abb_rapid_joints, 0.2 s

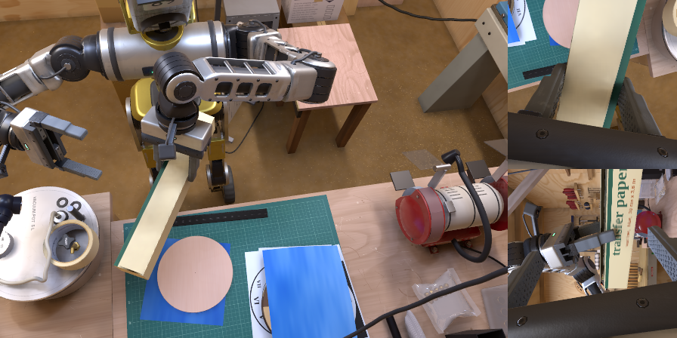R joints 30 70 2 132 -63 37 65, 378 -155 410, 48 88 3, 19 -7 -98, 110. L joints 121 16 -76 85 -74 102 47, 419 3 386, 27 -14 -95, -47 -89 0, 53. Torso joints 473. Camera 732 46 1043, -40 14 -90, 18 98 8
T_ROB_R: MoveAbsJ [30.5,69.7,2.5,132.4,-62.5,36.6,64.7], vmax, fine, tool0;
T_ROB_R: g_MoveTo 110.0;
T_ROB_L: MoveAbsJ [121.4,15.7,-75.9,84.7,-73.7,101.6,47.2], vmax, fine, tool0;
T_ROB_L: g_MoveTo 53.4;
Set_torso [472.8];

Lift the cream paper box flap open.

T_ROB_R: MoveAbsJ [33.3,72.6,-2.3,131.3,-63.1,34.1,72.7], vmax, fine, tool0;
T_ROB_L: MoveAbsJ [126.6,9.1,-75.7,77.6,-69.7,102.2,45.9], vmax, fine, tool0;
T_ROB_L: g_MoveTo 50.4;
